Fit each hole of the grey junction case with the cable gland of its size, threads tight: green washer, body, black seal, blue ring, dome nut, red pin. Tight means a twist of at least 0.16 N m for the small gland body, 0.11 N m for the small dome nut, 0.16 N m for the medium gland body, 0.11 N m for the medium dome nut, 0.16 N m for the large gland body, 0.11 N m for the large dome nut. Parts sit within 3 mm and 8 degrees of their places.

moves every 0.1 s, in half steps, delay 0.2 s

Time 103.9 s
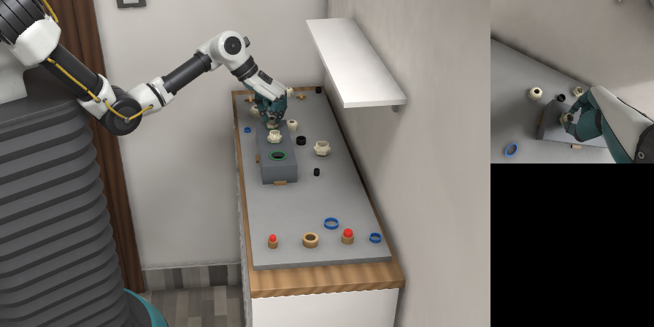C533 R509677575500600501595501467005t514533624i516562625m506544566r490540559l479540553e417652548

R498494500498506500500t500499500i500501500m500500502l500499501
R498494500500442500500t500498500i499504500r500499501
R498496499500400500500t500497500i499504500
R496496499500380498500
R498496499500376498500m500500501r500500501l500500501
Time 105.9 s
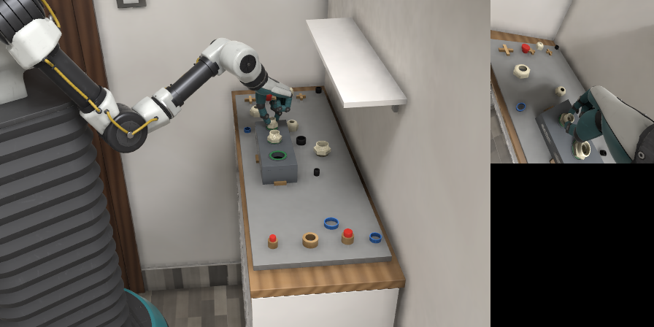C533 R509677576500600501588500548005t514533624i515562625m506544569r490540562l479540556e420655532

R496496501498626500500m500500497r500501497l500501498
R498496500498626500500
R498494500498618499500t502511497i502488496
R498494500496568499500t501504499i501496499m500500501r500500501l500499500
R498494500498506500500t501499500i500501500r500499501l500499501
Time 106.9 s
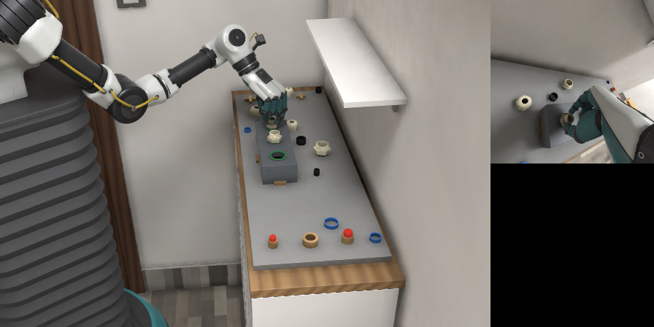C533 R509677576500600501587500452010t515529624i516565625m507544566r490540559l478540554e418649551

R499496502500374500500t500501500i500499500m500500502l501499503
R499496502500374500500t501500500i500499500m500500502r500501504l501499503
R498496500502374500500t501504500i501495500m499500506r500500505l500500504
R496496501502374501500t500504500i500495500
R498494500502382501500i501495500
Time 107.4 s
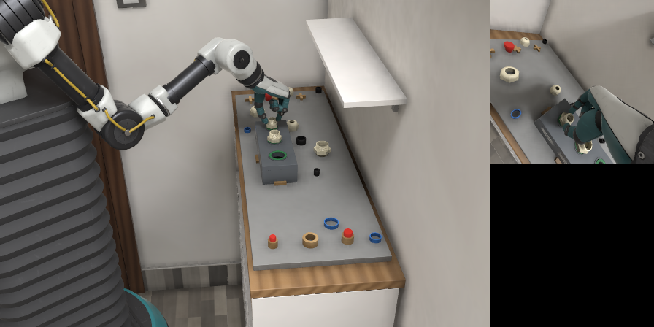C533 R509677576500600499586500551011t515528624i515566625m507544569r490540562l479539557e421655532

R498494500502420501500t500501500i500497499m500500501
R498494500502464501500t500507498i501490497m500500499r500501499l500500499
R494496501500492502500t501514496i502485495m500500497r500500497l501500497
Rt501516495i503484494
R496496499t502516495i503483494m500500497r500500497l501501497
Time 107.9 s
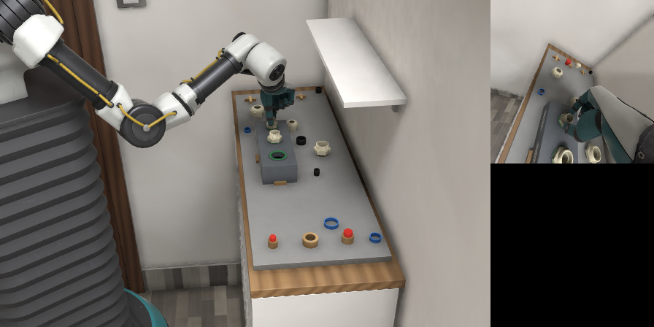C533 R510677576501600500526500596006t515531624i515562625m506543574r490540565l478539559e434648523

R496496499500508500500t502516495m500500497r500500497
R496496499500520500500m500500497r500500497l500500498
R496498499500548500500m500500497r500500497l500500498
R496498501500586502500
R496498501500612502500m500500497r500501497l500501498
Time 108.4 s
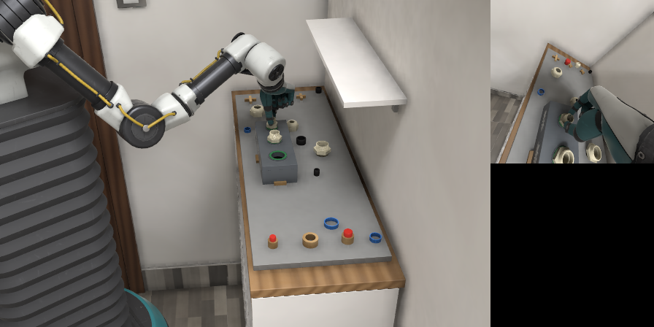C533 R509677576501600500531500595005t515533624i516561625m506544569r490540561l479540555e433649522

R496496501500624500500
R496498501498626500500t504516495m500500497l500501498
R496498501498628500500
R496496501498628500500m500501498r499501499l500501499
R496496501498628499500
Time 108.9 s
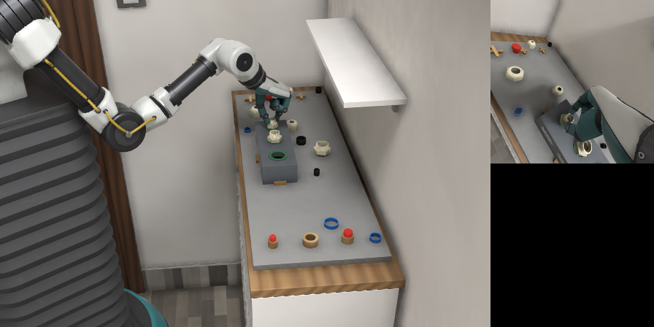C533 R509677576499600501592500539005t514533624i516561625m506544565r490541557l478541552e419656534

R496496501498626499500
R496496501498626499500r500502499
R498496500498596499500t501508498i501491498r500501500
R498496500498538499500t499500500i500499500r500499500
R498496500498472500500t500498500i500502500
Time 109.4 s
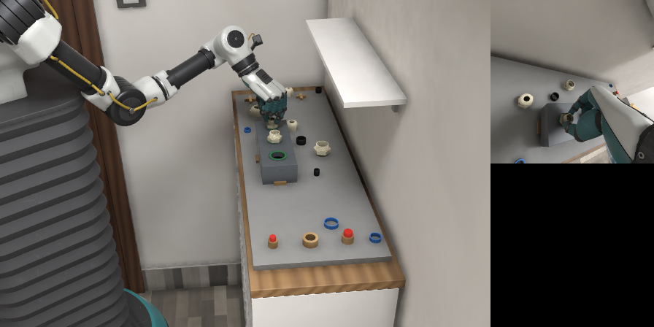C533 R509677576500600501580501440005t515533624i516561625m506545563r490542556l478542551e420647553

R496496499500418502500t501496500i500504500
R496496499500388500500i500504500
R496496499500376498500
R498496500500374498500m500499504r500499502l500499503
R500496500500374498500t500499500m500500506r500499506
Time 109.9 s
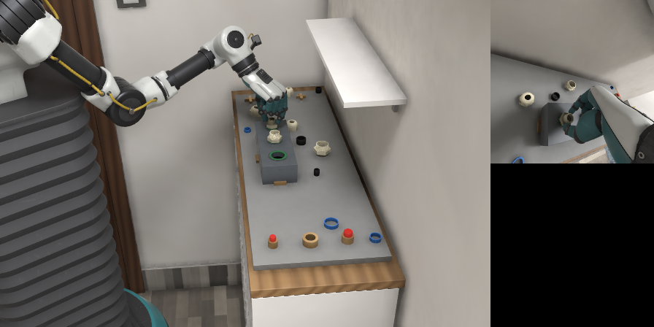C533 R509677576499600500592501461012t515528624i516565626m506545563r490541556l478542551e418651550

R500496502500374500500t500501500i499499500m500499504r500499505l501498506
R499496502502374500500t500501500m500498505
R496494501502374500500t500505500i500494500m500499506r500500505l501499505
R496494501502374500500
R498494500502406501500t500504500i500495499m500501503
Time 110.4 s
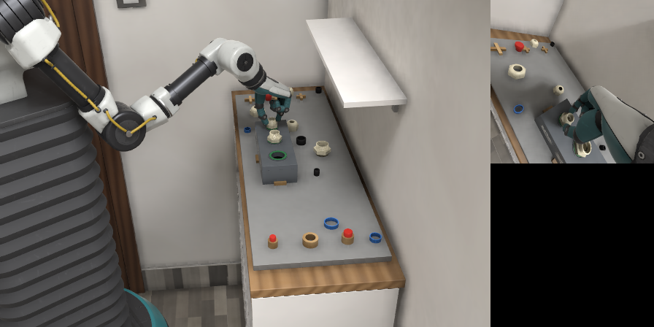C533 R509678576500600499580500560012t515528624i515566626m506543569r490540562l479539557e422655530

R498496500502462501500t501503499i501494498
R496496501500530502500t501509497i502488496m500500498r500501498l500500498
R494496501500582502500t501515495i503483494m500500497r500500497
R494496499500612500500t501515495m500500497r500500497l501500497
R496496499502624500500t503516495i503483494m500500497r500500497l501501497
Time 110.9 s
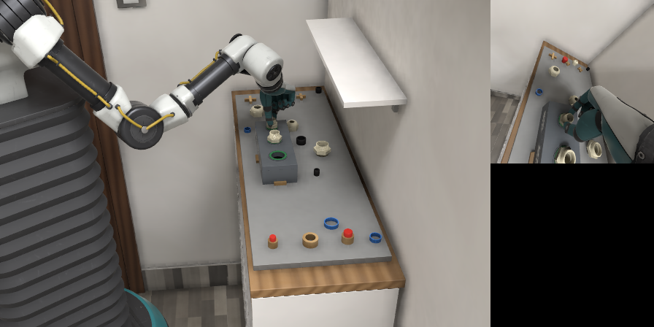C533 R510678576501600500539500592006t515532624i516562625m506543573r490540565l479539559e431650523

R498496500500628500500m500500497r500500497
R498496500500628500500m500500497r500500497l500500498
R496496501498628500500m500500497r500500497l500500498
R496496501498628499500
R496496501498626500500t504515495m500500497r500501498l500501498
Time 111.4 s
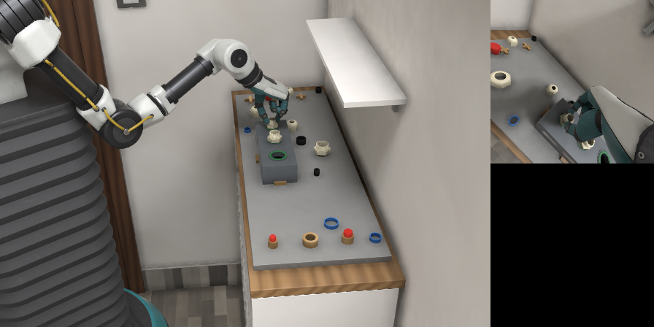C533 R509678575499600501598500519004t514533624i517562625m507543568r490540560l479540555e417655538

R499494502498628500500
R499494502498596499500t502508498i500491498m500500499
R499494502498538499500t500501500i500501500m500500502r500499501l500499501
R498494500498472500500t500498500i500502500
R498496499500420500500t501496500i501504500
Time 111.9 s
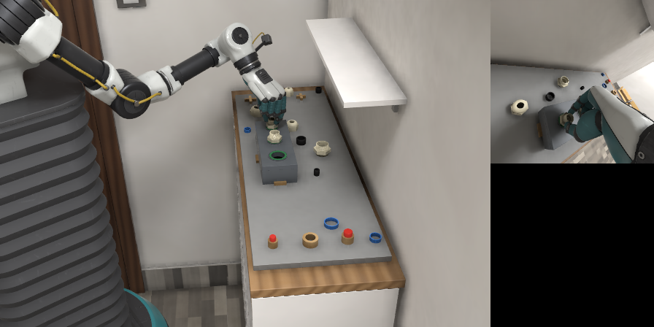C533 R509678576500600501570500428005t513532624i516561626m507543565r490541558l478541553e422645555

R496496499500390500500
R496496499500376498500
R498494500500374498500t501499500i499501500m500500503r500500502l501500502
R498496500500374498500t501499500m500500505l501499503
R498496500500374500500t501500500i499499499m500500505r500501504
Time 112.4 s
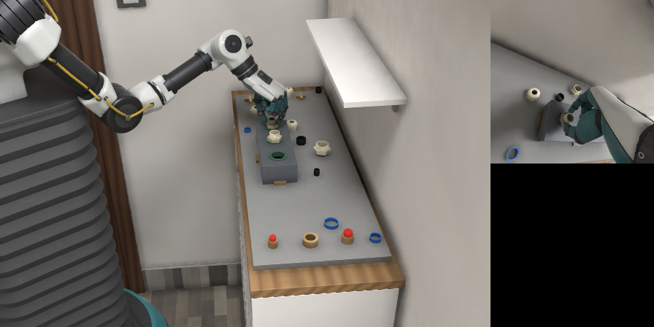C533 R509677576500600500598500480011t514528624i517566626m507544567r490540559l478540554e416653546

R498496500502374500500i499499500m500499503r500501504l500499502
R498496500502372500500t500504501i499495500m500500503r500500505l500500503
R498496500502374501500
R498494500502406501500t500504500i500495500
R498494500502464501500i501496499
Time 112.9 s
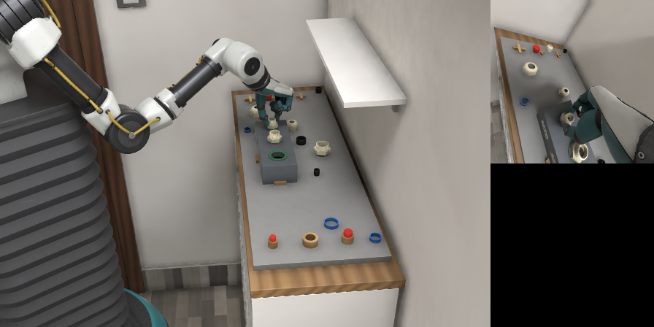C533 R509678575501600499566500575010t515529624i515565626m507543573r490540564l479538558e425654526

R494496501500530502500t501508497i502490496m500500498r500501498l500501499
R494498501500582502500t501513495i502485494m500500497r500500497l501500497
R494496501500612500500t502515495i503484495m500500497l501500497
R496496501500624500500m500500497r500500497l501501497
R496496501500628500500i502484495m500500497r500500497l500500498
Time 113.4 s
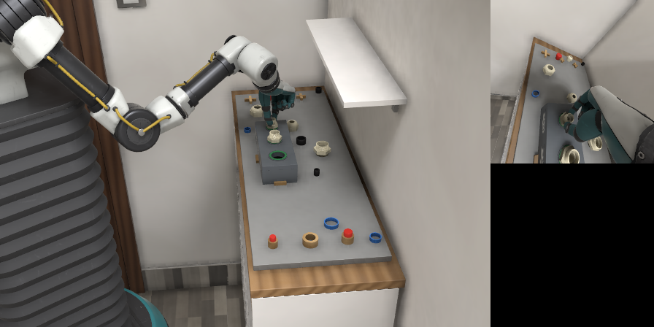C533 R509678576500600500553500585005t514532624i515562625m507543573r490540565l479539558e429652524

R496496501500626500500t505514496m500500497r500500497l500500498
R496496501498628500500m500500497r499500497l500500498
R498496500498628499500
R496496501498628499500i503484494m500500497r500501497l500501498
R497496503498628499500
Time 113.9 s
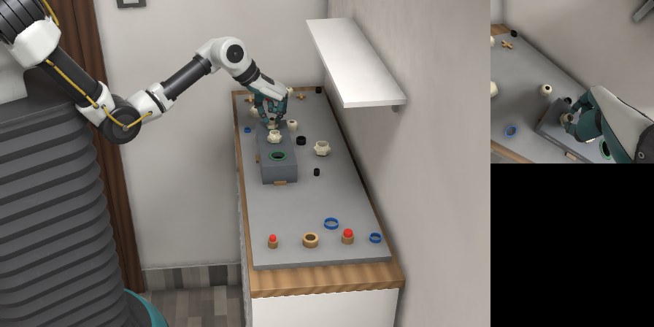C533 R509678575499600501600501499005t514533624i515562625m507544568r490540560l479539554e416654543

R498494500498596500500t502508498i501492498m500500499r500500499
R498494500498538499500t499500500i499500500m500500502r500499502l500499501
R498494500500472500500t500498500i499502500m500500502
R496496501500418500500t501496500i500504500
R496496499500388500500i500503500
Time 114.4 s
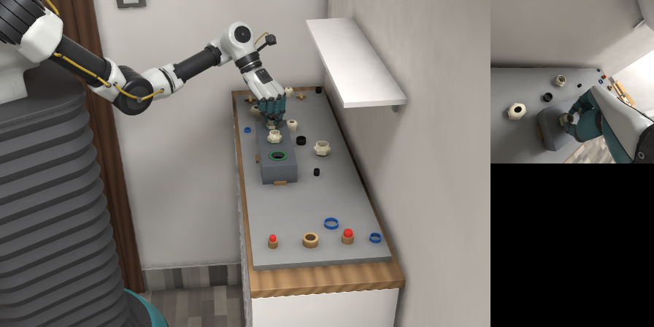C533 R509678576500600500567500426006t513531624i515562625m507544566r490540558l479540552e423644556

R498496499500378498500
R498496500500376498500i500502500m500500501r500500501l500500501
R500496500500374498500m500500502r500500502l501499502
R498496500500374500500t501501500i500499500l501500505
R498496500500374500500m499500502r500500502
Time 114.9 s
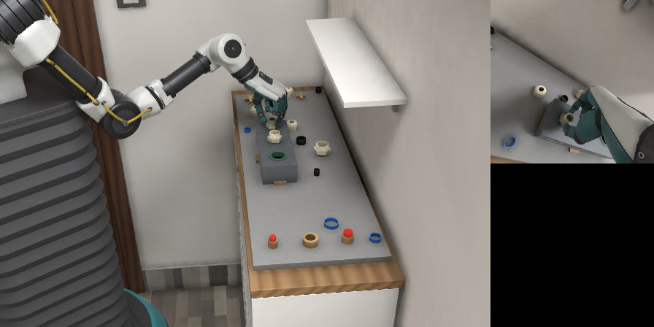C533 R509678575500600500600500501012t514528624i515566626m507544567r490540560l478539553e416654543

R496496501502374500500t500505500i500495500m499500506r500501505l500500504
R498494500502374501500t500504500i500494500l500500502
R498492500502400501500t500504500
R498494500502442501500i501495498
Rt501508497i502489496m500500497r500500498l500501498
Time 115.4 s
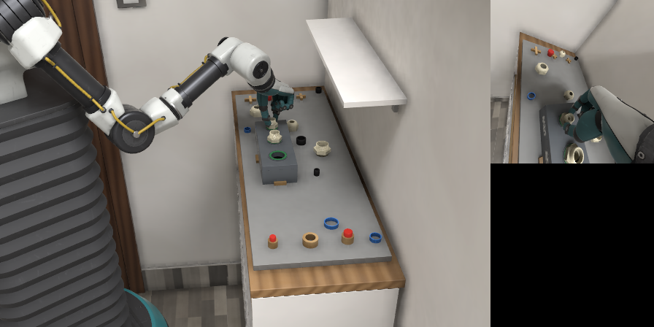C533 R509678575501600499549500587007t515531624i515564626m506543574r491540565l479539559e429652524

Rt501515495i503484494r500500497l501500497
Rt501515495m500500497l501500497
R496494501500502500500t501515495i503484494m500500497r500500497l501500498
R496494501500514500500m500500497r499500497l500500498
R496496501500532500500i502483494m500500497l500500498
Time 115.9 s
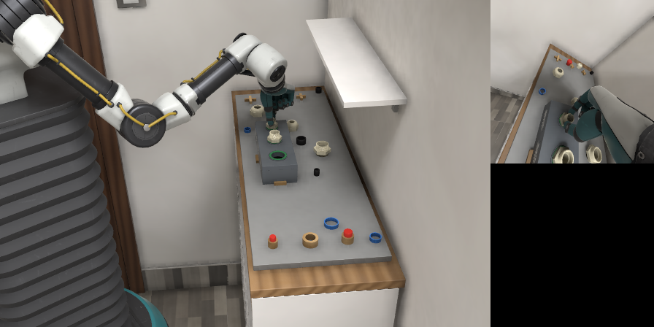C533 R509678576500600500526500597005t515533624i516562625m506544572r491540563l479539557e434648522

R496496501500568500500m500500497r500500497l500500498
R496496501500600500500
R496496501500620500500t503515495i502484495m500500497r500501497l500501498
R498496500500626500500
R498496500498626500500m500500497l500501498
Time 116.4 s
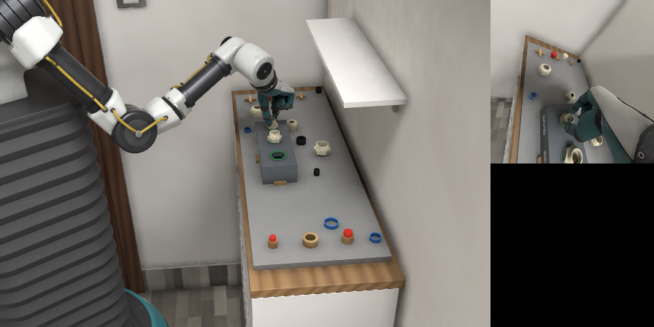C533 R509678576500600500561500579005t514533624i515561625m506544567r490540559l479539554e427653525

R498496500498628500500r500501499
R496496501498626499500
R496496501498628499500t503515495m500501499r500501499l500501499
R498496500498626500500
R498494500498618500500t502511497i502488496
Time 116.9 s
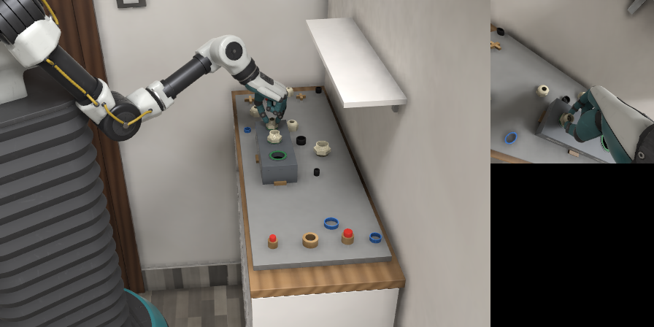C533 R509678576499600501599501488005t514533624i515562625m506544564r490542557l478541551e416654545

R498494499498568499500t501504499i501496499
R496494499498506499500t500499500i500501500m500499501r500500501l500499501
R496496499498440500500t500497500i499504500
R496496499498400500500t500497500i499504500
R498496499500380500500i500503500
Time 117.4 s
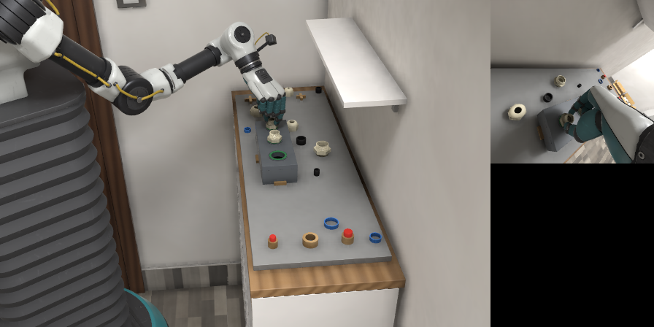C533 R509678576501600500569500427007t514531624i516562626m506545563r490542556l478541551e422645555

R498496500500376500500t501499500m500500502r500500502l501500502
R499496502500374500500t501499500m500498504r500497503l501499504
R499496502500372498500t501500500i500499500m500500507r500498506l500499503
R498496500501374498500m500501505l501498503
R498496500502374500500t500504501i500494500m500501506r500501505l501499505
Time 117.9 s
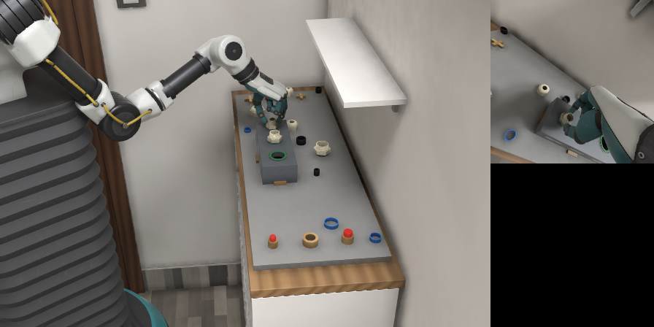C533 R509678575499600499599501512011t515528624i515567626m506543566r490541559l479540554e417655541

R496496501502372501500i500494500
R498494500502382501500t500504500
R496494501502432501500i501495499l500501500
R496496501502496501500t500503499i501496499
R494498501502558501500i501496499
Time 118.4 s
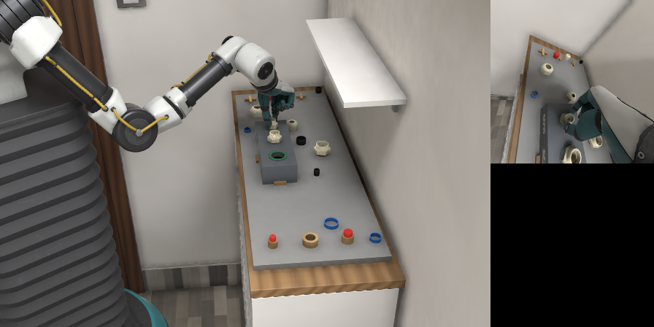C533 R509678575501600499541500591007t515531625i515563626m507543574r490541566l479539560e431650523

R494496501500598500500i500496499
R496496501500620500500t500504500i500495499
R498496500500628500500t501504500
R500496500500628500500i501494498
R498498500498626500500t502504499i501493498
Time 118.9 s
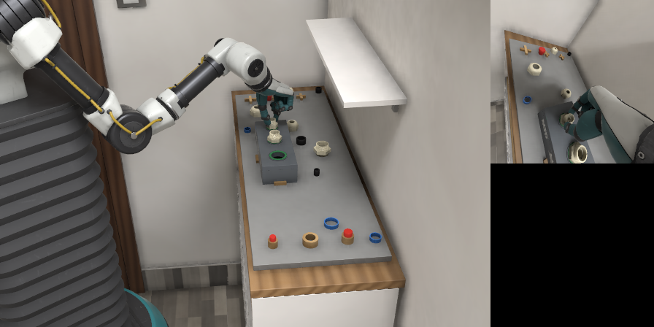C533 R509678576500600500575500566006t514532625i515563626m507543574r490541566l479539559e423655528

R498498500498628499500
R498496500498628499500i500493498
R496496501498628499500t502505498i501493498
R496496499498618500500t502499498i500499498
R496494499498566500500t502498498i500501498
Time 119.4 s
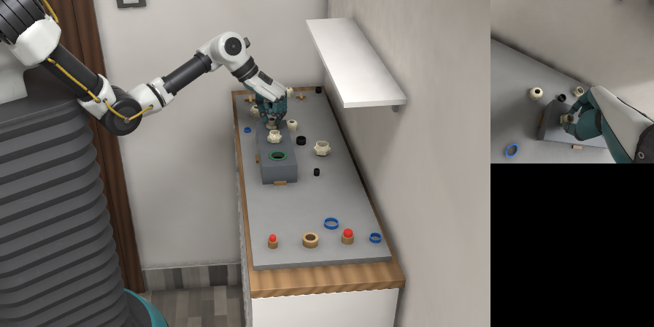C533 R509678576500600501595501468006t514532625i515562626m506544574r490541566l479539559e417652548

R498494499498504500500t502497499i500501498
R496496501500440500500t501497500i500502500
R496496501500402500500t499497501i499502501
R496496499500380498500i500503501
R498496499500374498500i500502501
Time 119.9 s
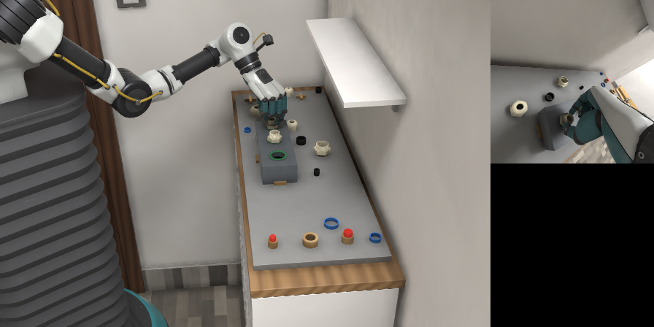C533 R509678576500600500577501436010t517529623i516563624m507544574r490541566l479539559e421647554

R500496500500374498500
R500496502502374500500t500501500
R499496502502374500500t500506499i500495499m500500499r500500499
R497496503502374500500t500504500i500495500m499500500r499500500
R496496501502374500500t500504500
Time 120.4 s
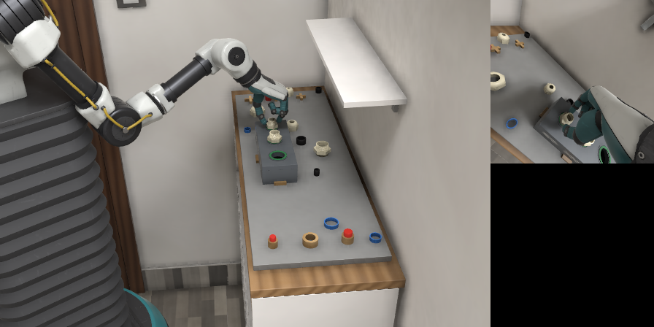C533 R509678575500600499595500532014t515526624i515567625m507544574r490541566l479539559e418655536

R498494500502382501500i500502500m500500501r500500501
R498494500502434501500t500503501
R496494501502496501500t500504499i501492498r500500499
R494496501500558502500t501510497i502486497m500500497r500500497l500500498
R494496501500598500500t501515494i503482494
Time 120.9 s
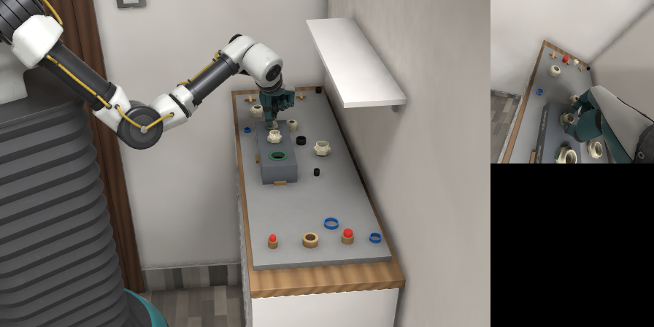C533 R510678575501600500532500595008t516531624i515565625m506544574r490540566l479540559e433649523

R496496501500620500500m500500497r500500497l501500497
R496496501502628500500t503515495i502482494m500500497r500500497
R498496500500628500500m500500497r500500497l501501498
R498496500498628500500t506515495m500500497r500500497l500500498
R498496500498628500500m500500497l500500498
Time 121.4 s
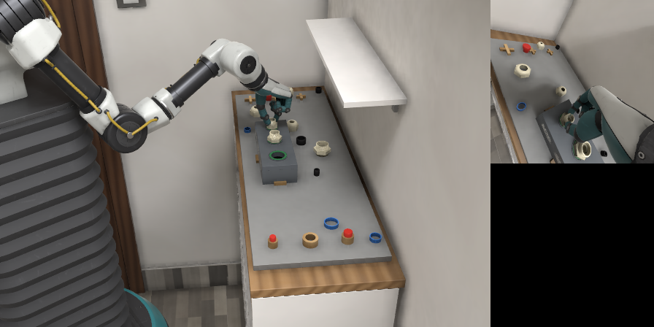C533 R509678576500600501587500549004t513533623i517561625m506544571r490540562l479540556e420656532

R496496501498628499500m500500497r500501497l500500498
R496496501498628499500
R496496501498618500500t502512496i502488496m500500498r500500499l500500499
R496494501498568500500t501504499i501496499m500500501r500499501
R498494500498508500500t500499500i500501500l500500501
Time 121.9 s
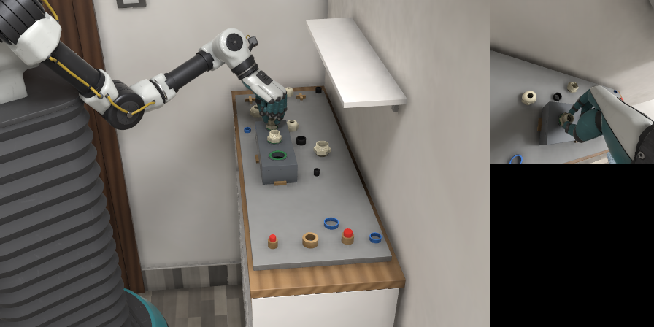C533 R509678576500600501586500449005t515532624i515561625m506544566r490541558l479540553e418649551

R496496501498442500500t500497500i499503500
R496496499500400500500t500495500i499505500
R496496499500380498500t501491500i500509500m500500502r500500502l501499502
R498496499500376498500t501493501i500508500m500501504l500499504
R500496500500376498500i500504500r500501504
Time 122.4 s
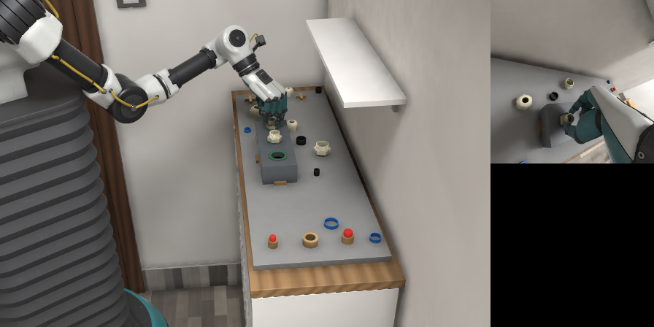C533 R509678576499600500588501452010t515529624i515565625m507544567r490540559l478540554e418649551

R500496500500374500500t500499500m500499505r500500504l500500503
R499496502502374500500m500500502r499501503
R499496502502372500500m500500502r500500502l500500502
R496496501502374500500m500500502r500500502
R498492500502380500500
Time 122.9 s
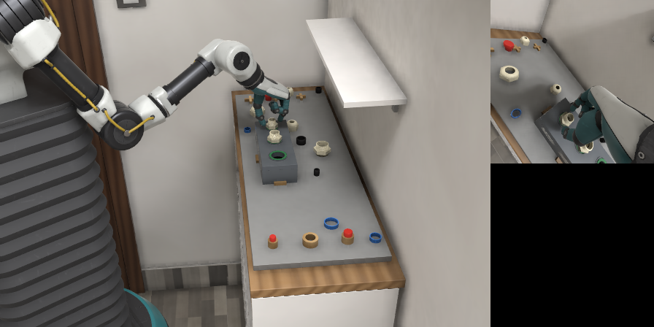C533 R509678576500600499586500551020t515522624i515572625m507544573r490540564l479539558e420655532

R498492500502420501500l501500500
hold
hold
hold
R496496499500500500500
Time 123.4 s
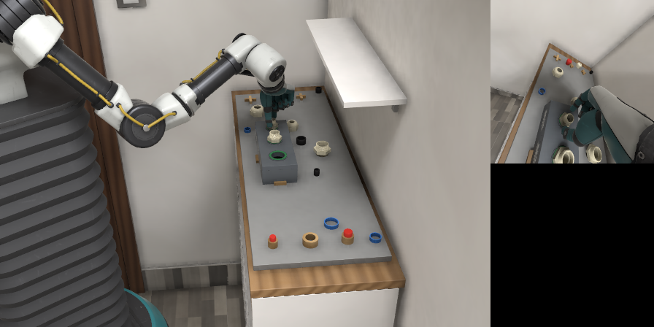C533 R509678576501600500526500597020t515522624i515572625m507544574r490540566l479539559e434648523

R498498499500488500500
R498498500500468500500
R500502500500454500500
R498512500500454500500
R498516500500468500500t500504500i500495500
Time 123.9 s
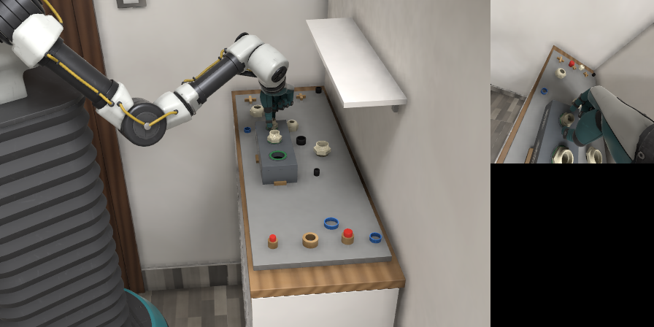C533 R509678576500600500518500598020t515522624i515572625m507544574r490540566l479539559e436647523

R496508501500486500500
R496500501500500500500t500504500i500495500
Rt500504500i500494500
R496496501500506500500i500497500
R498496500500506500500t500504500i500500499
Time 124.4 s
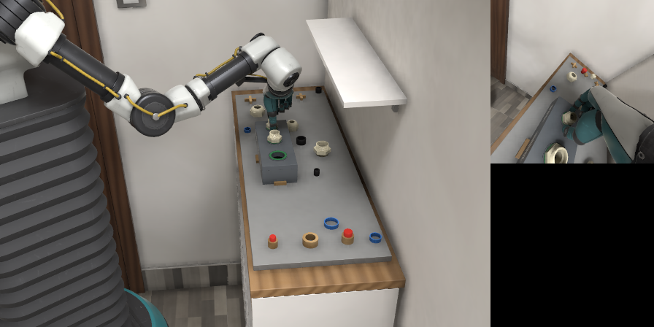C533 R509681576500600500495500600015t515526624i515568626m507544574r490540566l479539559e440643525

R498496500500512500500t500507498i501490497m500500499r500500499
R498496500500524500500t501515496i503482495m500500497r500500497l500500498
R496496501500552498500t502521493i504475492
R496498501500586498500m500500497r500500497l501500497
R496498499500612500500t503522493m500500497r500500497
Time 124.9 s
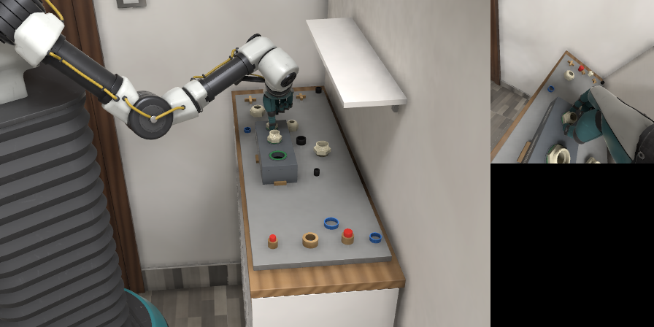C533 R509681576500600500505500600011t515528624i515565625m507544573r490540565l479539559e438645524

R496496499500622500500m500500497r500500497l501501498
R498498500500626500500m500500497r500500497l500500498
R498498500498628500500
R496498501498626500500m500500497r500500497l500500498
R496496501498626500500
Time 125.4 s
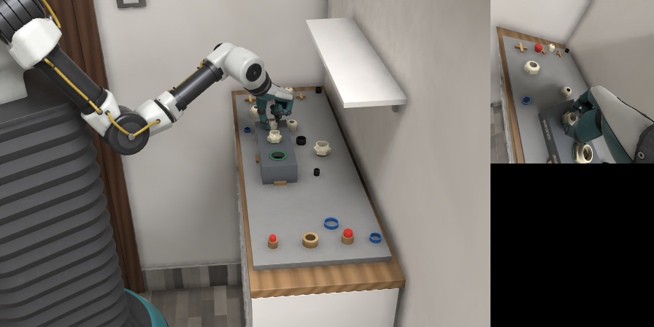C533 R509681576500600501579500561010t515529624i516565626m507544568r490540560l479540555e422655529

R496496501498614499500t504522493m500500497r499501498l500501498
R496496501498594499500
R496496501498572500500m500501498l500501499
R496496499498556500500r500501499l500501499
R496496499498546500500
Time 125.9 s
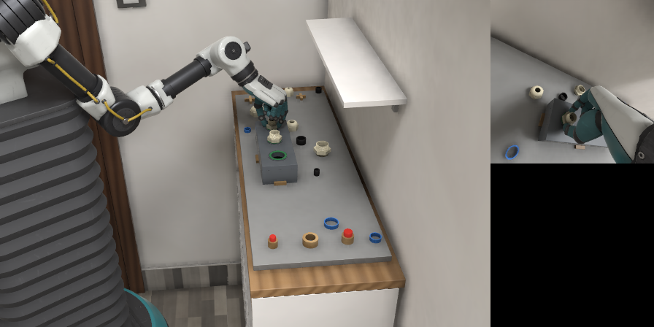C533 R509681576501600501595500470010t514529624i516564626m507544564r490541557l479540552e416653547

R496496499498542500500
R496496499500542500500t508522493m500500499r500502499l500501499
R496496499500542502500
R496496499500542502500t511522493
R496496499499540502500
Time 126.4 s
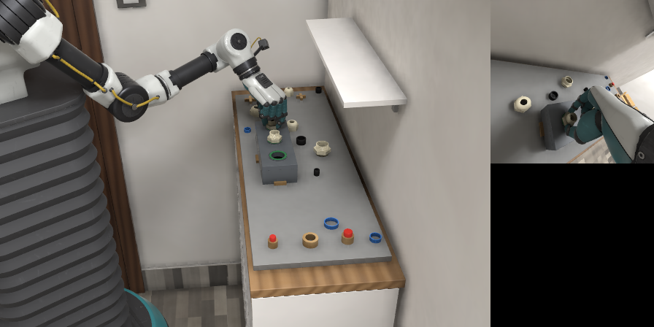C533 R510681576501600500576499435011t511529624i517564626m507545563r490542556l478542551e420647554

R494496499498532500500t513522493
hold
Rt514523492i501478492
R496496499500502502500
hold
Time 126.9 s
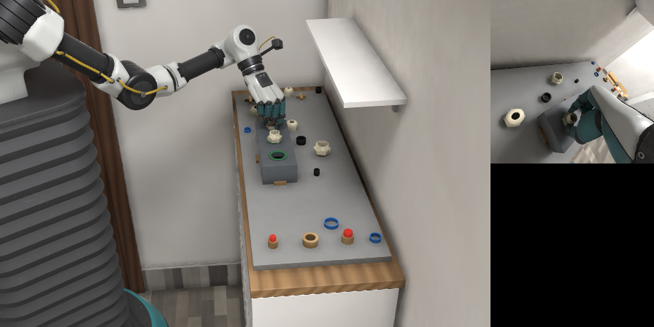C533 R510681576501600500556499417011t510529624i517564626m507545562r490543556l478542551e425642557

R494496499t515524492i503479493
Rt512518495i502484495
Rt504506499i500495499
Rt499499500i499501500
Rt499497500i499503500
Rt500496500i500504500
hold
